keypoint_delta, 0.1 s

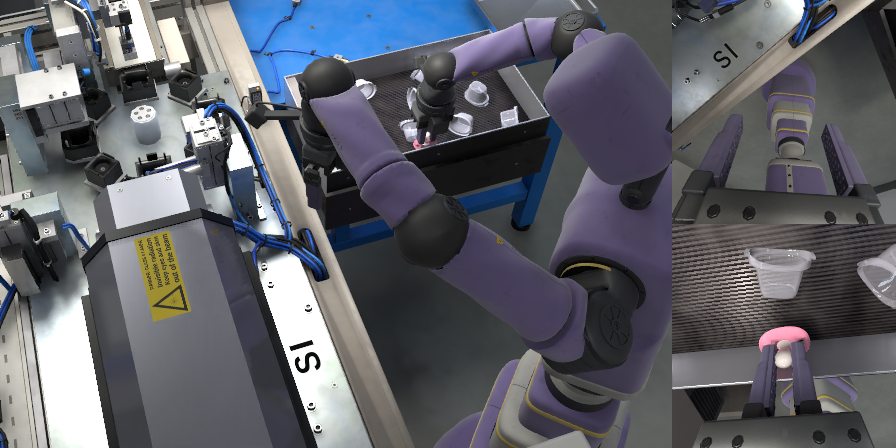R 176 1118 1048, -4 99 10, 94 1 33, 12. L -6 857 719, 0 100 0, 44 0 90, 68. Camera 1181, 0 80 60, 100 -1 0

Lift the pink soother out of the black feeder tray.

R499468501506500502497500499 L500500500500500500500500500
